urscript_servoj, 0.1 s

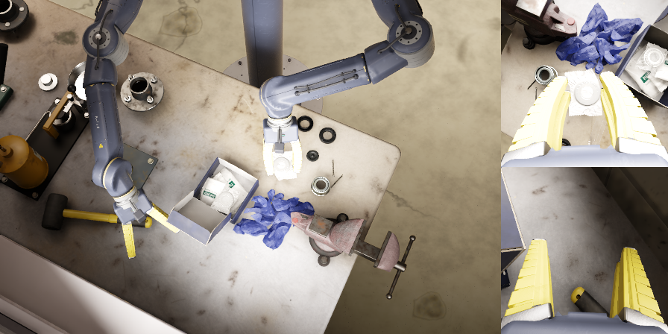R joints 76 20 -91 36 -77 41 -47, 919 -194 60, 57 43 -69, 60 -80 0, 110. L joints 91 28 -110 104 -155 87 74, 677 139 94, 54 11 -84, 20 -98 -1, 53. Camera 1216 181 1541, -34 -9 -93, -12 99 -5
servoj([1.3256, 0.3497, -1.5836, 0.6267, -1.3499, 0.7079, -0.8251]) # right
rq_move(1) # right
servoj([1.5881, 0.4911, -1.9247, 1.8233, -2.6969, 1.5184, 1.2898]) # left
rq_move(132) # left

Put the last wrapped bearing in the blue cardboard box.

servoj([1.3251, 0.3502, -1.5827, 0.6269, -1.3492, 0.7076, -0.8260]) # right
servoj([1.5681, 0.4403, -1.8942, 1.7560, -2.6532, 1.4117, 1.1752]) # left
rq_move(181) # left
